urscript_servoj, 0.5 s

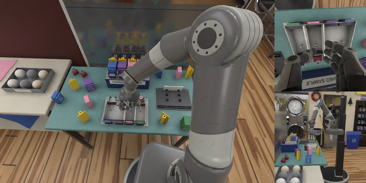R joints -14 31 34 123 -33 32 -39, 378 338 964, -1 12 -99, -10 99 12, 23, tips 0 -24 176, 30 23 178, 0 22 178, -30 22 178. Torso joints 847. Base. Head 15 56. Camera 8 176 1704, 54 15 -83, 27 -96 0
servoj([-0.2473, 0.5490, 0.5850, 2.1470, -0.5751, 0.5605, -0.6884])
rq_move(216)
set_thumb([0.000, -0.024, 0.176])
set_index([0.030, 0.023, 0.178])
set_middle([0.000, 0.022, 0.178])
set_ring([-0.030, 0.022, 0.178])
set_torso([0.847])
set_base([0.000, 0.000, 0.0000])
set_head([0.2698, 0.9779])

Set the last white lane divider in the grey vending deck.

servoj([-0.1198, 0.5183, 0.4676, 2.1308, -0.4780, 0.5448, -0.5452])
set_base([0.000, 0.000, -0.0002])
